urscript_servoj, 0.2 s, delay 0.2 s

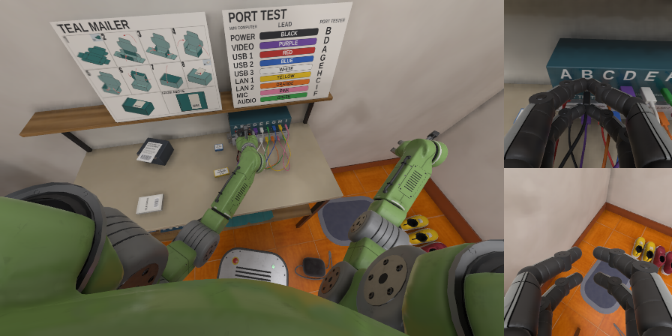R joints 34 -2 68 39 13 -66 114, 612 -584 161, 57 -48 -67, -64 -77 0, 13, tips 18 -14 147, 18 14 146, -18 15 147, -18 -15 147. L joints -23 -21 60 60 113 58 -49, 653 120 136, 88 28 -38, 30 -95 0, 0, tips 18 4 147, 18 -7 148, -18 -10 148, -18 6 147. Torso joints 705. Base. Camera 102 7 737, 52 7 -85, 13 -99 0
servoj([0.6018, -0.0280, 1.1801, 0.6768, 0.2304, -1.1597, 1.9977]) # right
rq_move(230) # right
set_thumb([0.018, -0.014, 0.147]) # right
set_index([0.018, 0.014, 0.146]) # right
set_middle([-0.018, 0.015, 0.147]) # right
set_ring([-0.018, -0.015, 0.147]) # right
servoj([-0.3970, -0.3720, 1.0439, 1.0420, 1.9702, 1.0190, -0.8473]) # left
rq_move(255) # left
set_thumb([0.018, 0.004, 0.147]) # left
set_index([0.018, -0.007, 0.148]) # left
set_middle([-0.018, -0.010, 0.148]) # left
set_ring([-0.018, 0.006, 0.147]) # left
set_torso([0.705])
set_base([0.000, 0.000, 0.0000])

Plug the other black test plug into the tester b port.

servoj([0.6000, -0.0240, 1.1758, 0.6738, 0.2270, -1.1571, 1.9991]) # right
set_index([0.018, 0.014, 0.147]) # right
servoj([-0.3767, -0.3313, 1.0325, 1.0071, 1.9901, 0.9967, -0.8546]) # left
set_thumb([0.018, -0.009, 0.141]) # left
set_index([0.018, 0.013, 0.138]) # left
set_middle([-0.018, 0.008, 0.139]) # left
set_ring([-0.018, -0.010, 0.139]) # left
set_base([0.000, 0.000, -0.0003])
